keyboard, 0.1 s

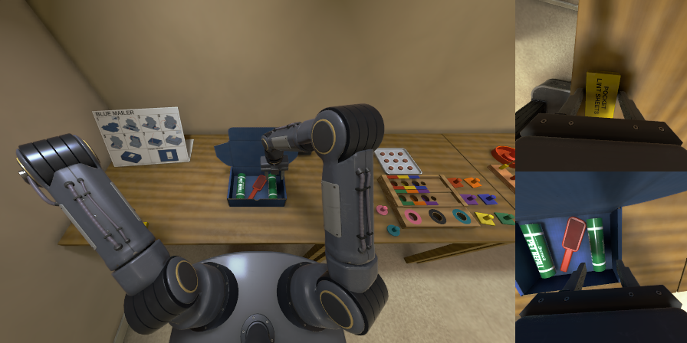R 77 636 447, 9 100 0, 100 -9 0, 56. L -535 759 250, 0 100 0, -14 0 99, 67. Base. Head 0 53. Camera 773, 0 80 60, 100 0 0

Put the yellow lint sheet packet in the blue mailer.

L> x3
